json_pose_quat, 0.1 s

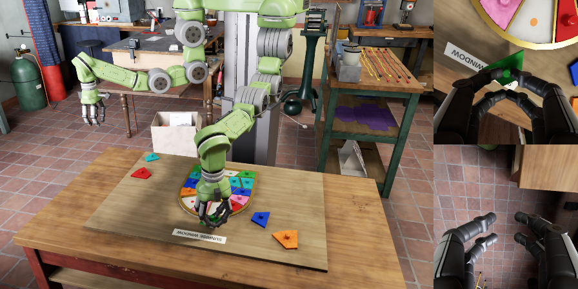R 441 -458 107, 0 0 -100, 90 44 0, 26, tips 18 -21 146, 18 21 147, -18 21 146, -18 -21 146. L 639 300 65, 1 0 -100, -78 63 0, 7, tips 18 12 146, 18 -11 146, -18 -5 144, -18 6 144. Base. Camera 1224 714 716, -72 -49 -49, -56 83 -1
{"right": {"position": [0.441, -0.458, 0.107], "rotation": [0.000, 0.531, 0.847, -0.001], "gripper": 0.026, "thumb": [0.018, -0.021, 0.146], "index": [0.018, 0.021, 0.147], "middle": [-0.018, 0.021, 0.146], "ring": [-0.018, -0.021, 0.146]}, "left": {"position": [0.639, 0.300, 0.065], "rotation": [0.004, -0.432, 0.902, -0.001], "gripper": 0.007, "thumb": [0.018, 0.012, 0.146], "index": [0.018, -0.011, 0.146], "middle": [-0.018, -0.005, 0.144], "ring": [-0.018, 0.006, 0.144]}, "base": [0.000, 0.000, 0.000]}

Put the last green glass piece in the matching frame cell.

{"right": {"position": [0.441, -0.459, 0.107], "gripper": 0.027, "thumb": [0.018, -0.022, 0.146], "index": [0.018, 0.022, 0.147], "middle": [-0.018, 0.020, 0.146]}, "left": {"position": [0.594, 0.280, 0.070], "rotation": [-0.001, -0.355, 0.935, 0.001], "gripper": 0.000, "thumb": [0.018, 0.000, 0.140], "index": [0.018, 0.008, 0.138], "middle": [-0.018, 0.008, 0.137], "ring": [-0.018, -0.006, 0.138]}}
